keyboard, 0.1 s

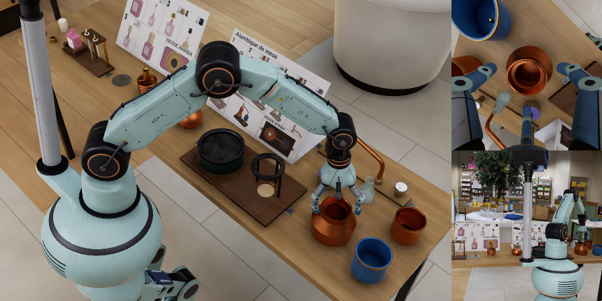R 305 1163 886, 10 99 -10, -78 14 61, 110, tips 0 -63 146, 55 32 147, -55 32 147. Base. Camera 1307, 0 73 68, 100 0 0

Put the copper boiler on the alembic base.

-
